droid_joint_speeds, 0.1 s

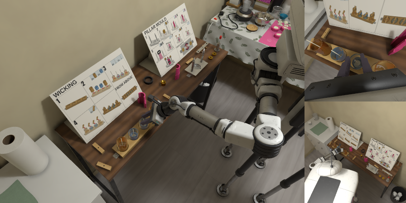R joints -92 97 102 122 128 46 -58, 736 250 75, 68 12 -72, 17 -99 -1, 30. Torso joints 629. Base. Camera 528 782 961, 18 -58 -79, -96 -30 0

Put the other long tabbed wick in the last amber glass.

[-0.03, 0.16, -0.17, 0.04, -0.27, 0.03, 0.08, 0.73, 0.000, 0.000, 0.000, 0.00]
